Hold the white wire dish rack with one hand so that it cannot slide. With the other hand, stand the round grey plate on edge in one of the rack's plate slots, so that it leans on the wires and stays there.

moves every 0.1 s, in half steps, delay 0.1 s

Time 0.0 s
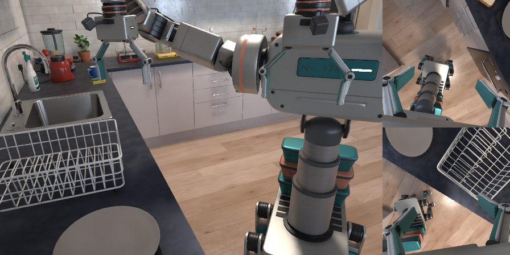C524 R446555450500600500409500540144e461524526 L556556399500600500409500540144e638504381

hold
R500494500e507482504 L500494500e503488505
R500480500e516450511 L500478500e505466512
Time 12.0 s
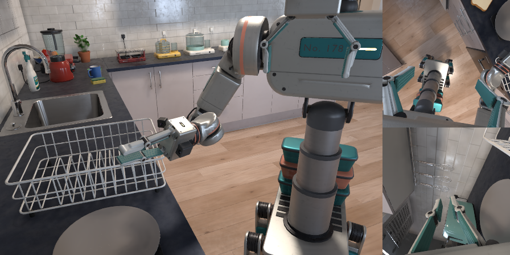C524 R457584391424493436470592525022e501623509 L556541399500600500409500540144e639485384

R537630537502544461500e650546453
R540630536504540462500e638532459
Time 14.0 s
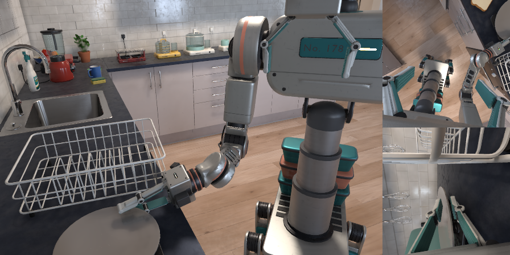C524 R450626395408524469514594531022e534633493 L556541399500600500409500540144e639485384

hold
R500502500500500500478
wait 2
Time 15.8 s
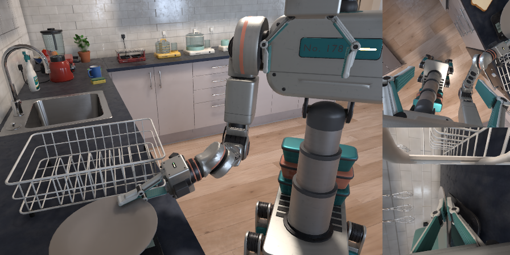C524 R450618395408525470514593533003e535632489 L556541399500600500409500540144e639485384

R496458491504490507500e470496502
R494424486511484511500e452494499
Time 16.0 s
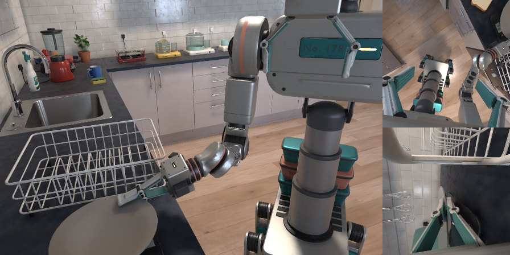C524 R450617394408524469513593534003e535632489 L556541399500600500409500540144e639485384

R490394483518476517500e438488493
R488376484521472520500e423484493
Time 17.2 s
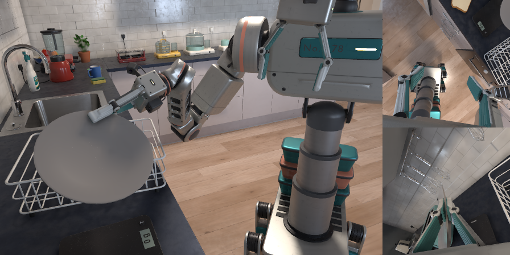C524 R439560402430516430454565560003e488615501 L548545403483599497416487553108e640488381

R470420577511466528500e446420634 L441548519495534534500
R472430579511468528500e473432625 L437554516495534534484
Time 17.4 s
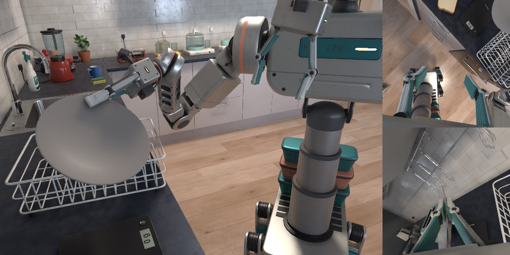C524 R436551409440514422440556556003e477603519 L542550405471596498426479564094e640495376

R473438582510468530500e499452610 L436560513495534532500
R473448584508468529500e515470589 L435566511497536532484
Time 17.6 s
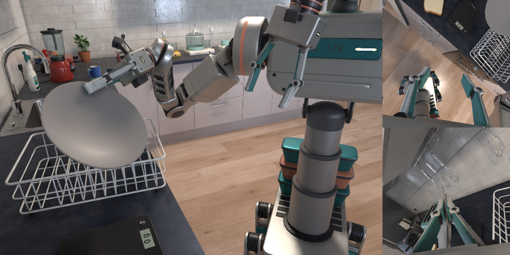C524 R434547415445513417432550553003e476600525 L538554406464593499433475569079e639497375

R474456584507468529500e523486573 L433570510497536532500
R474466584506470531500e528496558 L429574509497534534484
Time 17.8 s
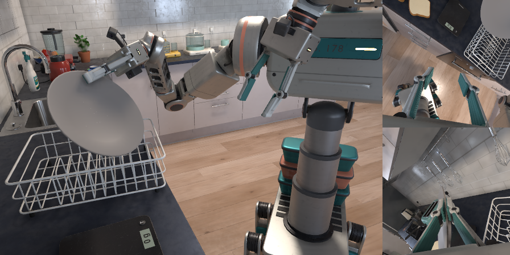C524 R432542423456512411420540545003e477595537 L530561407454589504446468578065e638507370

R479474581504470532500e529504539 L426576511497532534500
R482484578504470532500e526510526 L423578514497532534484
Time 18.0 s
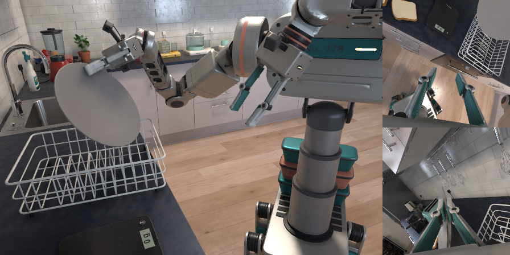C524 R430539430464511407413531538003e479594542 L524568407445583508457464583050e636515367

R486492573502468532500e523514515 L421580515496530536500
R489500568502468532500e515514504 L417578516495528540500
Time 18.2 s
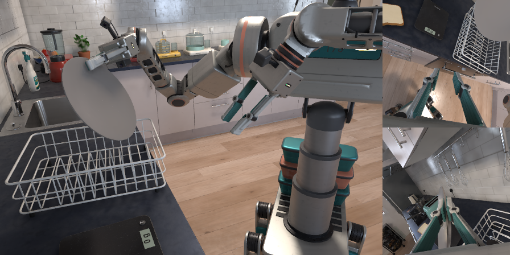C524 R429538435471510405408524531003e480595543 L519573408440579511466462586036e636519366

R494508565502468532500e511512497 L414578520493524542500
R500514558501468534500e508512494 L411574523490520543500
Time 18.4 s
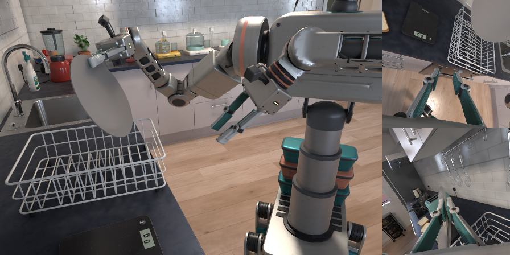C524 R429538442482509402403512519003e481595545 L510581410431570516481460590036e632533365

R504520553501468534500e505510491 L410568527488516544500
R506526547501468534500e501508490 L410562531486512544500
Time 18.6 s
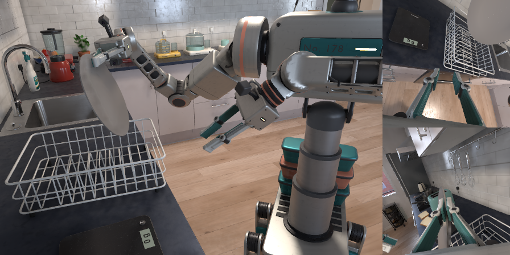C524 R429539446489509401401504512003e482596545 L504586412425564518488461591036e631538366

R509532542501468534500e500506492 L412554534484508543500
R513534535502472532500e498504491 L419544536482502541500
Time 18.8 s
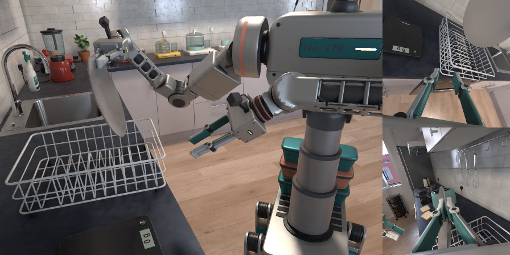C524 R429541450498509400400493502003e482596544 L496591415418554518497464593036e627547368

R513532527501476527500e500504494 L433530533484498535500
R512526516499482518500e500504494 L452518524489496526500
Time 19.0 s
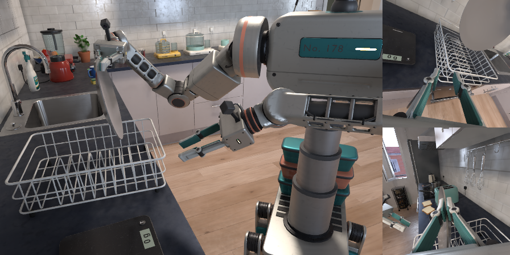C524 R431543453505510401402484493003e481596544 L489595418413545517502468595036e624557371

Re500502494 L474508511494498515500
R503506503499496504500 L491504502496498507500
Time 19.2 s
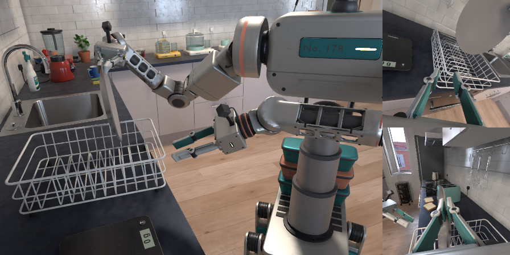C524 R431546454510511401403478488003e481596544 L485596420409540515503472596036e622565375

R502502501 L498500499
hold
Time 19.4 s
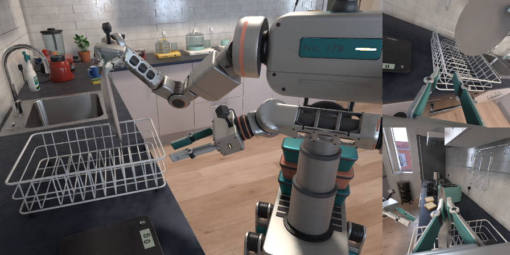C524 R432546454511511401404477487003e481596544 L484596420409538514503473596036e621567376

R500500500499500498500
R500500500 L494502500
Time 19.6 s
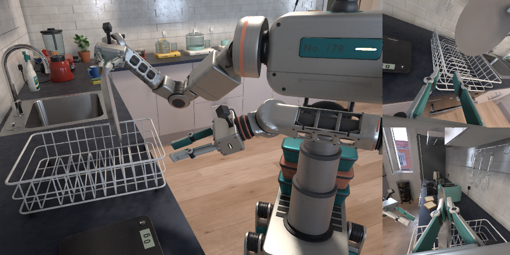C524 R432546454511511401404477487003e481596544 L484596420408538514503473596036e621568376

R500502500501500498500 L483508501
R502502501502500501500 L467514505500500500496
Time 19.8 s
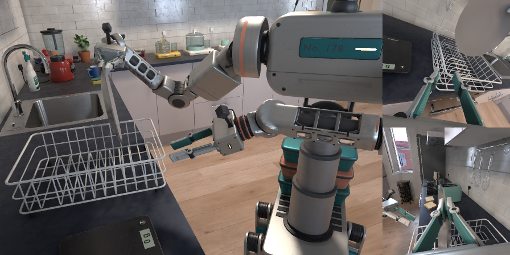C524 R432547454511511401403478487003e482596544 L484597420408538514503473596036e621568376

R502504501504500501500 L452520507
L455518506
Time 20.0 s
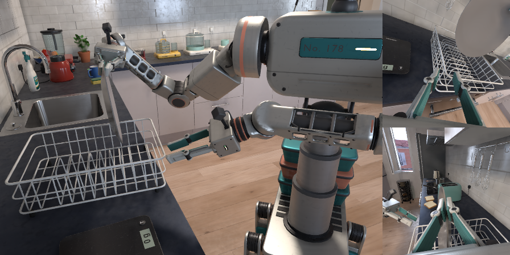C524 R432547454511513401403478487003e481596544 L481598421408538514503473596032e619568378

L472512503e472480517
Le485466502
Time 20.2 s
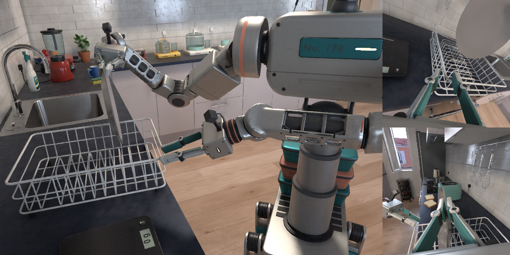C524 R432547454511514402403478486003e481595544 L476600421409538514503473596032e616568381

R502498501 Le489456495
L500502500e488456497
